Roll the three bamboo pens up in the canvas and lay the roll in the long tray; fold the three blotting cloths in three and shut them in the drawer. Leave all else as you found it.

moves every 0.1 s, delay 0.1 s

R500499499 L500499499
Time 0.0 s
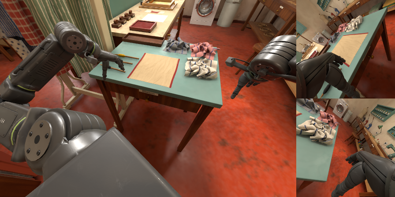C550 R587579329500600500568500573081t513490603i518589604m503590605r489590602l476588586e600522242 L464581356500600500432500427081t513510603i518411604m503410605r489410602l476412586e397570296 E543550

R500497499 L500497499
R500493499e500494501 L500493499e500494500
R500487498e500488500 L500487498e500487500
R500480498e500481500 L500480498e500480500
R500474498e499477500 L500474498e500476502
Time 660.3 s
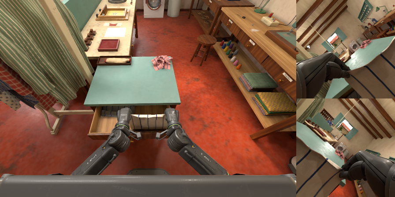C555 R529645328499585553498447585000t514531606i521541605m506539606r492536547l482535543e585622233 L476644327500585553501553415000t510463605i521460605m504457606r492464547l482465543e423623230 E500554

R500511509e498502509 L500511510
R500512509499501501500e496502508 L500511511
R500512510498501501500 L500512510498500501500
R500511510497500500500 L500511510
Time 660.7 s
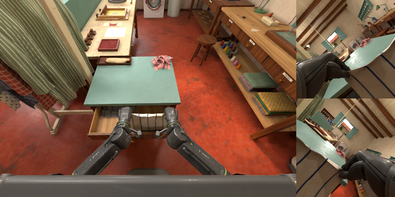C555 R528649331499586552499448586000t514531606i521541605m506539606r492536547l482535543e584622236 L476648330499585552502552415000t510463605i521460605m504457606r492464547l482465543e425623232 E500554

R500511510497500500500 L500511511497500500500
R499511511 L500512511497500500500
R499512511498500500500 L500512511497500500500
R500512511497500500500 L500512511498500500500
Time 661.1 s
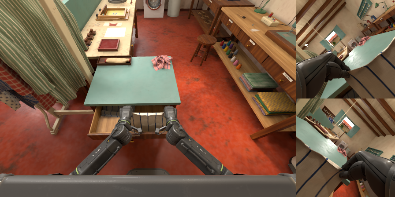C555 R528654335499587549499451587000t514531606i521541605m506539606r492536547l482535543e582623239 L476653334499587549502549413000t510463605i521460605m504457606r492464547l482465543e426624236 E500554

R500512511 L500512511498500500500
R500512511497500500500 L500512511498500500500
R500512511 L500513511497500500500
R500513511497500500500 L500513512497500500500
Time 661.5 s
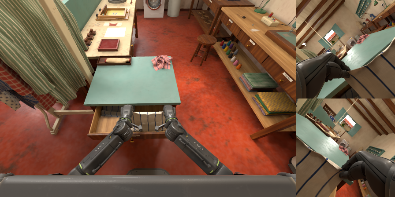C555 R528658339499589546499454589000t514531606i521541605m506539606r492536547l482535543e580623243 L476657338499588547502547412000t510463605i521460605m504457606r492464547l482465543e428625240 E500554

R500513511497500500500 L499513512497500500500
R500513512497500500500 L499513512497500500500
R500513512 L500513512e502499515
R500513513498500500500 L500513512498500500500e503499515
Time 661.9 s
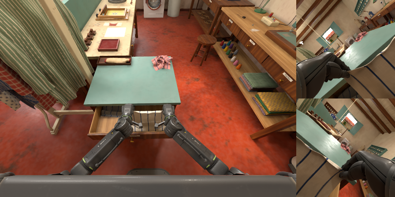C555 R528662343499590544499456590000t514531606i521541605m506539606r492536547l482535543e578623247 L476662342499590544502544410000t510463605i521460605m504457606r492464547l482465543e430625244 E500554

R500513513497500500500 L500513512498500500500
R500513513 L499513513497500500500
R500513512497500500500 L500513513497500500500
R499513512 L500513513497500500500
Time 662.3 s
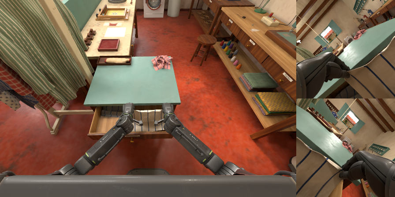C555 R528668348499592540499460592000t514531606i521541605m506539606r492536547l482535543e576624251 L476667347499591541502541409000t510463605i521460605m504457606r492464547l482465543e431625249 E500554

R500511511498500500500 L500511510
R500509509498500500500 L500509508
R500505505 L500505504499500499500
hold
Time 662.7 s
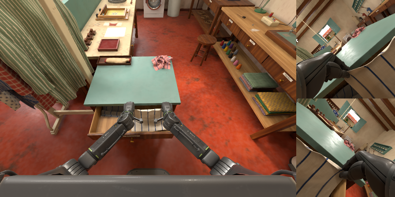C555 R528672352499592538499462592000t514531606i521541605m506539606r492536547l482535543e573623255 L476671351499592538502538408000t510463605i521460605m504457606r492464547l482465543e433624252 E500554

hold
hold
R500502499 L499502500
R500506499 L499506500
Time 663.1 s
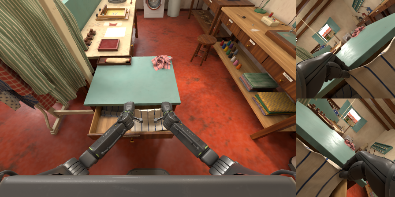C555 R528673353499593537499463593000t514531606i521541605m506539606r492536547l482535543e573623255 L476672352499593538502538407000t510463605i521460605m504457606r492464547l482465543e434624253 E500554

R500511499499500499500 L500511499499501501500
R500513498 L500513498
R500513498498499499500 L500514498498501500500
R500513497497500500500 L500513497497500500500
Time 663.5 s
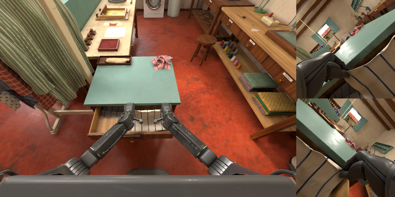C555 R528676352500593537499463593000t514531606i521541605m506539606r492536547l482535543e572624256 L475675352499593537501537407000t510463605i521460605m504457606r492464547l482465543e434624254 E500554

R500512495496500500500 L500513496496500500500
R500512493496500500500e501499503 L500512493495500500500
R501511491496500500500 L500511491495500500500
R501511489495500500500 L500510489495500500500
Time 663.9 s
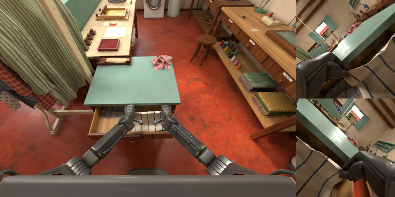C555 R528681351500595532498468595000t514531606i521541605m506539606r492536547l482535543e571624256 L476681350499595532501532405000t510463605i521460605m504457606r492464547l482465543e436624254 E500554

R500510487495500500500 L500511487495500500500
R500510486495500500500 L500510486495500500500
R500509486495500500500 L500510485495500500500
R500509486495500500500 L500510485495500500500
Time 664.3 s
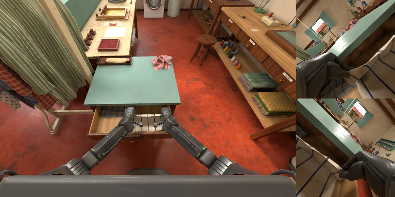C555 R528685346500596527499473596000t514531606i521541605m506539606r492536547l482535543e572624255 L475685346499596527501527404000t510463605i521460605m504457606r492464547l482465543e435625253 E500554

R500510486495500500500 L500511486495500500500
R500510486495500500500 L500511487495500500500
R500511487494500500500 L500510488495500500500
R500510488494500500500 L500510488494500500500
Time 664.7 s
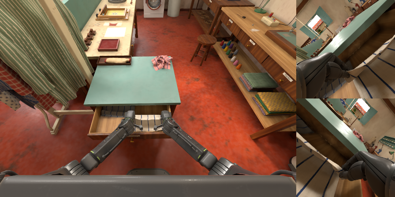C555 R528689342500598521499479598000t514531606i521541605m506539606r492536547l482535543e572624254 L475689341499598521501521402000t510462605i521459605m504457606r492464547l482465543e435625251 E500554

R501511489493500500500 L500511489493500500500
R501510489493500500500 L500511489493500500500
R500510490493500500500 L500511490493500500500e498499504
R500510490493500500500 L500511489493500500500e498499504
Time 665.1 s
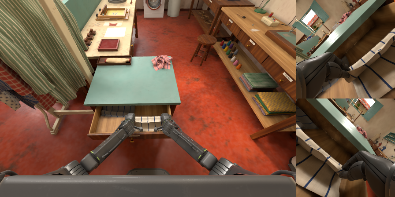C555 R529693338500599513499487599000t514531606i521541605m506539606r492536547l482535543e572624254 L476692337499599513501513401000t510462605i521459605m504457606r492464547l482465543e435625251 E500554

R500510489493500499500 L500511489493500500500e499499504
R500510489493500499500 L500511489493500500500e500499503
R500509490494500500500 L500509491494500500500
R500507493496500500500 L500507493496500500500
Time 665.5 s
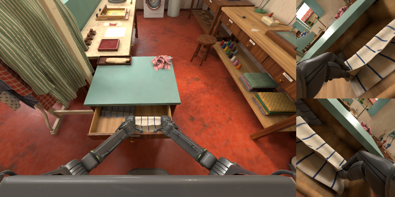C555 R529696334501600505499495600000t514531606i521541605m506539606r492536547l482535543e572624254 L476697333499600505501505400000t510462605i521459605m504457606r492464547l482465543e434625252 E500554

R500504495 L500504495
R500501497499500500500 L500502497499500500500
hold
hold
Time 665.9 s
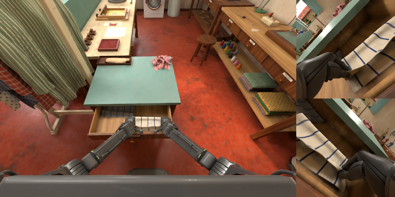C555 R528698333501600502499498600000t514531606i521541605m506539606r492536547l482535543e572624254 L476698332499600502501502400000t510462605i521459605m504457606r492464547l482465543e434625252 E500554

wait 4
R500500499499500500500t500520492i497491496m498492495 L501499499499500500500t505482493m501508495
R500500499498500500500t500513495i498497498m499498497r500500502l500500502 L501499498498500499500t504490496i498503498m501503497r500501502l501501502
R500500498497500500500t499502498i500506500m500507499r500499503l500499503 L501499497497500499500t503503499i500494501m501496499r500503504l501503503
R500499497496500500500t499504499i498502500m500504500r500499505l500499505 L501499497496500499500t502502499i499498500m500502499r500502507l500501504
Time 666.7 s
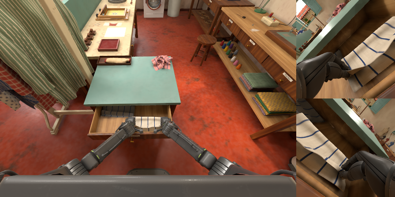C555 R529698333500600501499499600000t514532606i522541605m505539606r492536547l482535543e572624255 L476698332499600501501501400000t510462605i521459605m505456606r492464547l482465543e434625253 E500554

R500499497496500500500t498497499i499506500m500509500r500499504l500499503 L501499496495499500500t502508500i499494500m501497500l500501503
R500498497495500500500t498490500i498511500m499514500 L501498496495499500500t501514500i499489499m501491500l500500502
R500499497495500500500t499484499i499517499m499519499r500500502l500500501 L500498496495500500500t501520499i499482498m500483499r500500502
R500498496495500501500t500488500i499511500m500511500l500500501 L500498497495500500500t500514500i500487500m500488500l500500501
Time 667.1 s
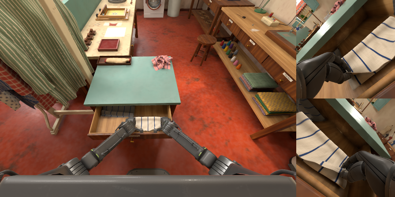C555 R529698332500600496499504600006t513530604i520549605m505549605r492535552l482534547e572623256 L476698331500600496502496400005t513469604i520452605m506452605r492466554l482467547e434624253 E500554

R500499496495500500500t500494500i500505500r500499503l501499503 L500498497495500500500t500506500i500495500m500494500l500500501
R500498496495500500500m501499500 L500499496495500500500l500500501
R500498497495500500500m500499500l500500501 L500499496495500500500t500498500m500501500l500500501
R500498497496500500500 L499499497496500500500l500500501
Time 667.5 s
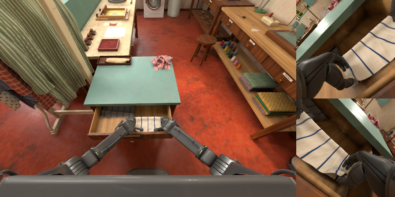C555 R529698330500600491499509600028t512519604i519560605m505560605r492534554l482533549e573623257 L476698330500600490502490400030t513482604i520440605m506440605r492466555l482467548e434624255 E500554

hold
Rl501500501 Ll501500501
hold
hold
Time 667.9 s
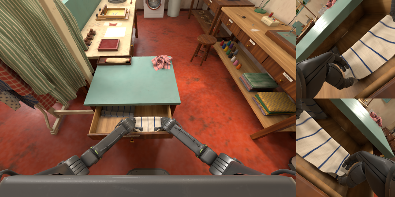C555 R529697330500599486499514599028t512519604i520559605m505560605r492534555l483533550e573623258 L476697329500599486502486401027t513480604i520441605m506441605r492466555l482467550e434624255 E500554

R500499499499500500500t500494500i500506500m500506500 L500499499499500500500t500507500i500494500m500493500
R500499498497500500500 L501499498497500500500
R500498498494500500500 L501498498494500500500
R500497497491500500500 L500497497491500500500
R500497497489500500500 L500496498489500500500
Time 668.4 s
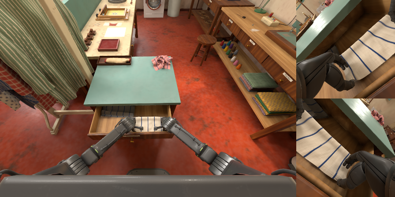C555 R529697329500598482499518598039t512514604i520565605m505565605r492534555l483533550e573622258 L476697328500598482502482402040t513487604i520435605m506434605r492466555l482467550e434624256 E500554

R499496497488500500500e499495515 L500496498489500500500
R499495498490500500500 L500495498491500500500
R500494498 L500494497494501499500
R501493498497500500500 L500493497496500499500
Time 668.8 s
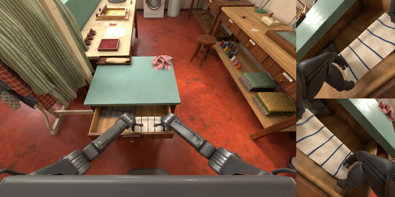C555 R528696328500596470499530596039t512513604i520565605m505565605r492534555l483533550e573621262 L476696327500596471502471404040t513487604i520435605m506434605r492466555l482467550e434623260 E500554

R500492497498500500500 L500492498498500500500
R500492498 L500492498
R500492499499500500500 L500492499499500500500
R500493499499500500500 L500492499
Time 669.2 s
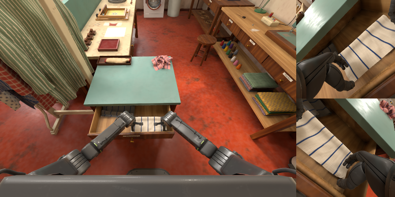C555 R528694327500595467499533595039t512513604i520565605m505565605r492534555l483533550e574621263 L476694327501595468502468405040t513487604i520435605m506434605r492466555l482467550e434622260 E500554

R500492499 L500493499499500500500
R500493499499500500500 L500493499499500500500
hold
R500497499
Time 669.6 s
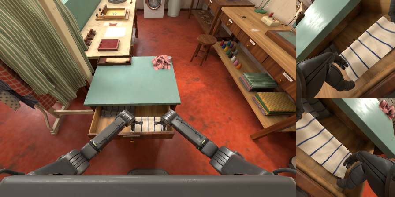C555 R529691327500594466499534594039t512513604i520565605m505565605r492534555l483533550e574620263 L476691326501594466502466406040t513487604i520435605m506434605r492466555l482467550e433622260 E500554

hold
hold
L500499499
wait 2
R500499500e501503502 Le497502503
Re503507502 L500499499e495506503
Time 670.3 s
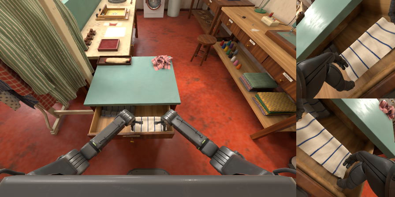C555 R529691327500594466499534594039t512513604i520565605m505565605r492534555l483533550e575620263 L476691327501594466501466406040t513487604i520435605m506434605r492466555l482467550e433622260 E500554

Re505511502 Le494511502
R500498499e506515501 L499498499e495515501
Re506517501 Le495518501
Re506520501 Le495521501
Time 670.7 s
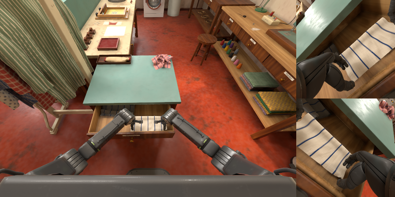C555 R529687327500594466499534594039t512513604i520565605m505565605r492534555l483533550e576620263 L476687327501594466502466406040t513487604i520435605m506434605r492466555l482467550e431621261 E500554

Re506522502 Le495522502
Re506523503 Le495523503
Re506523503 Le495523503
Re505522504 Le493521506
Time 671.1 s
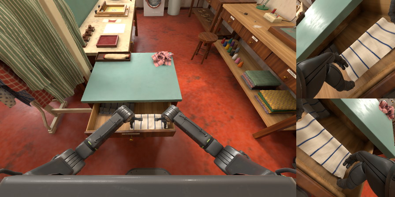C555 R529679327500594466499534594039t512513604i520565605m505565605r492534555l483533550e579619264 L476679327501594466501466406040t513487604i520435605m506434605r492466555l482467550e429621261 E500554

R500500499e505520505 L501499499e483512516
Re511513512 L501500499e474502525
Re517505518 Le473496529
Re518498520 L499501499e478495524
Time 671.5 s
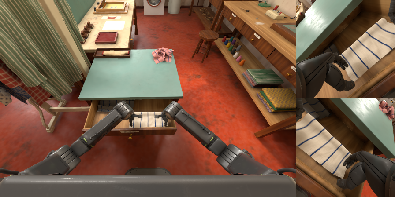C555 R528670327500594466499534594039t512513604i520565605m505565605r492534555l483533550e581618265 L476670327501594466501466406040t513487604i520435605m506434605r492466555l482467550e424618265 E500554

Re514497517 Le486496517
R500500499
hold
hold
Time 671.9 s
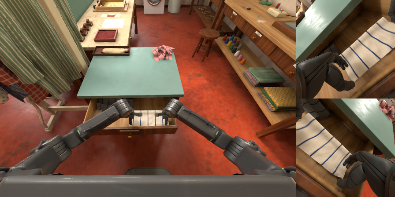C555 R529666327500594466499534594039t512513604i520565605m505565605r492534555l483533550e587612270 L476666326501594466502466406040t513487604i520435605m506434605r492466555l482467550e417612271 E500554

hold
R499501500501500500500t500503500i500498500m500498500e501498503 L501501500501500500500t500498500i500502500m500502500e499498504
R498503500503499499500t500508500i500492500m500493500e502497505 L503503501503500500500t500492500i500507500m500508500e498497504
R497505501505499499500t500512500i500488500m500489500e502497505 L505505501505500499500t500488500i500511500m500512500e498497504
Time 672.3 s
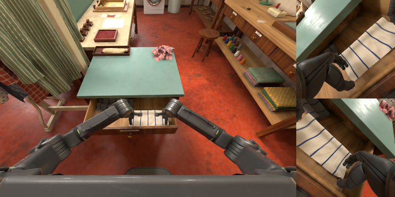C555 R528666327500594467499533594037t512515604i520564605m505565605r492534555l483533550e587612271 L476666327501594467501467406039t513486604i520436605m506435605r492466555l482467550e417611271 E500554

R496506501506499498500t500511500i500489500m500489500e501498503 L506506501506500498500t500489500i500511500m500512500e499499502
R496507501507500498500t501503500i500499500m500499500l500500499e499500500 L507507501507500498500t500499500i500500501m500501500e500501499
R496508500507500498500t501507498i500497499m500498499r500500498l500500498 L506508501508500498500t500495499i500502500m500503499r500500498l500500499
R497509500507499498500t500502500i500495500m500496500r499500500l500499500 L506509500507500498500t500498500i500504500m500505500r500500501l500501500
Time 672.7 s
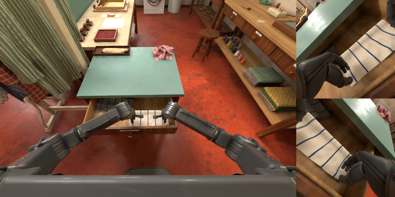C555 R527668328503596473499527596018t513525604i520555605m505556605r492534555l483533550e587611272 L479668328503596473501473404020t513477604i520444605m506445605r492466555l482467550e416610272 E500554

R497508500507499499500t500502500i500496500m500496500l500500501 L505509500507499498500m500505500r500500501l500500501
R497509500506499499500t499501501i500496500m500497501r500500501l500500501 L505509500506499498500t500498501i500505500m500504500r500500501l500500501
R497509500506500498500t500503500i500495500m500496500 L504509500505499498500t500497500i500505500m500505500
R498510500505500498500t500504500m500496500 L504510499505500498500t500496500i500505500
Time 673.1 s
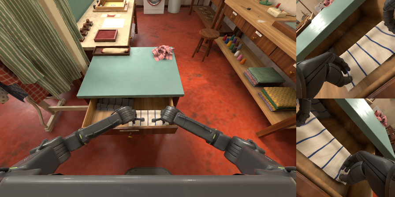C555 R526671329505598481498519598010t513528604i520550605m505552605r492533555l482533550e586612271 L480671328505598481501481402011t513474604i520450605m506450605r492466556l482467550e417612270 E500554

R498510499505500498500t500504500i500495500m500495500 L503510500505500499500t500495500i500505500m500505500
R499509499504500499500t500504500i500495500m500496500 L502509499504500499500i500505500m500505500
R499507499504500499500t500504500i500496500m500495500 L502507499503500499500t500496500i500505500
R500504499t500504500i500495499m500495500 L501504499502500499500t500495500
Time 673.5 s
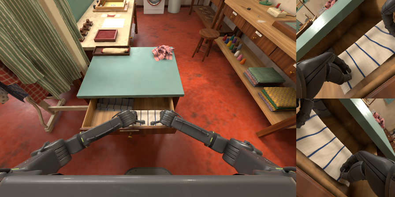C555 R526675329507599486498515599001t513532604i520545606m505547605r492533555l482533550e585614269 L481675329506599486501485401002t513469605i520455606m506456605r492466556l482467550e418614268 E500554

R500502499t500504500i500495498m500495500 L501502499
Rt500505500m500495500 Lt500498500m500501500
Rt500506500m500495500 Lt500494498i499504499m499503499r500500499l500500499
Rt500507499i499498500m500498499 Lt500491497i498505498m499505498r500500497l500500498
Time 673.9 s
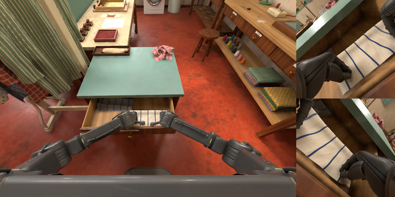C555 R526676329507599488498512599000t513534605i521541605m505541606r492533555l482533550e584614269 L482676328507599487501487401000t513466605i520458606m506458606r492466556l482467550e418614267 E500554

Rt501508497m500496498l500500499 Lt500495498i499503499m499503498l501500498
Rt501514495i497494498m499492496r500500498l500500498 Lt500497499i499502499m500502499l501500498
Rt501515495i497493497 Lt500496499r500500498l500500498
Rr500500497l501500498
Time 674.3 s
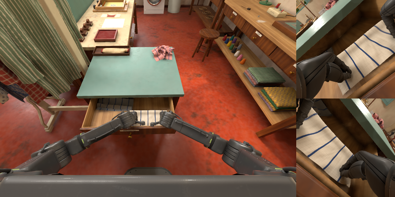C555 R526676329507599488498512599000t513536605i520541605m506540606r492533554l482533549e584614269 L482676328507599487501487401000t513465604i520459605m505459605r492466553l483467548e418614267 E500554

R500500499l501500498 Lr500499498l500499499
Rr500500498 L500500499l500499499
R500501499r500500498l500500498 L500501499
Rr500500498l500500498
R500501499r500500498 L500501499
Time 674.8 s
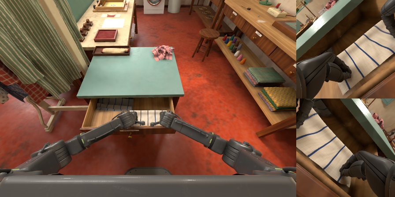C555 R526676329507599488498512599000t513537605i520541605m506540606r492533552l483533547e584615268 L482676328507599487501487401000t513465605i520458605m505459605r492465551l482466546e418614267 E500554

Rr500500498l500500498 L500501499t500496498
R500501499r500501498
Rl500501499 L500501499
R500501499l500501499
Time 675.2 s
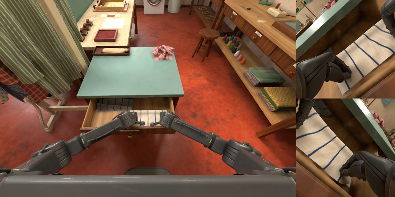C555 R526676329507599488498513599000t513537605i520541605m506540606r492533549l482533545e584615268 L482677328507599487501487401000t513465604i520458605m505459605r492465551l482466546e418614267 E500554

Rr499501499 L500501499
R500501499l500501499 L501501499
Lt501495499i499505499m500504499
Rr500501499 Lt501491497i499507498m499506498
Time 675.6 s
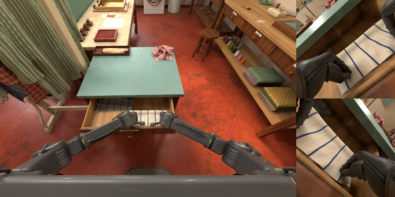C555 R526677329507599488498513599000t513537605i520541605m506540606r492535548l482534543e584615268 L482677328507599487501487401000t512465604i520458605m505459605r492465551l482466546e419614267 E500554

Lt501490496i498507497m499506497r500499498l500499498
Rr500501499 Lr500500498
Li498505498m500505497r500500498
Lr500499498l500500498
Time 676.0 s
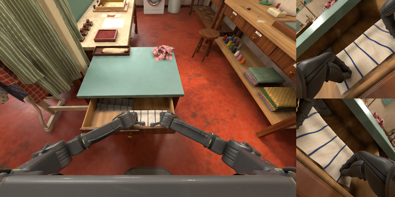C555 R526677329507599488498513599000t513537605i520541605m506540606r492535547l482535543e584615268 L482677328507599487501487401000t512465604i520460605m504461605r492465549l482465545e419614267 E500554

hold
hold
Lt501490497
Lr499500499
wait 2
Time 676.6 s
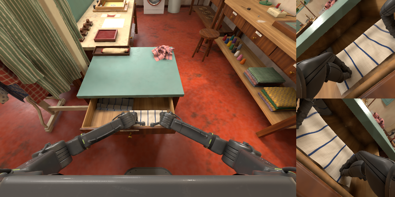C555 R526677329507599488498512599000t513537605i520541605m506540606r492536547l482535543e584615268 L482677328507599487501487401000t513465604i520461605m505461605r491464547l481465543e419614267 E500554

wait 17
L500500499
R500500499
R500501499 L500501499
L500501499
R500501499 L500501499
R500501499 L500501499
L500501499
